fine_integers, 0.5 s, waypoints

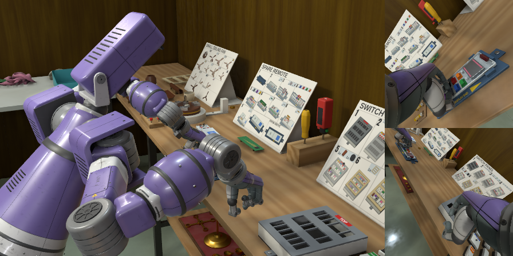R 288 -438 128, 0 0 -100, 97 23 0, 7, tips 18 31 107, 18 63 108, 6 43 74, -10 40 66. L 541 102 19, 5 19 -98, -97 26 0, 1, tips 17 -34 106, 19 -57 108, 6 -45 63, -10 -43 56. Base. Camera -360 -1174 696, 54 77 -34, 82 -58 -3
28786,-43811,12766,19507,24606,-67,737,1763,3084,10672,1832,6297,10814,621,4345,7413,-989,4024,6601,54069,10204,1883,-18160,23643,1796,127,1739,-3440,10592,1932,-5680,10830,626,-4454,6318,-1006,-4270,5622,0,0,0

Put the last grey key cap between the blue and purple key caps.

28787,-43814,12767,19508,24606,-70,739,1758,2996,10660,1900,6222,10805,621,4359,7354,-987,4024,6610,53960,10083,1792,-18198,23665,1671,0,1939,-4141,10292,2038,-4893,10336,626,-4455,6309,-1004,-4273,5614,11,16,-1
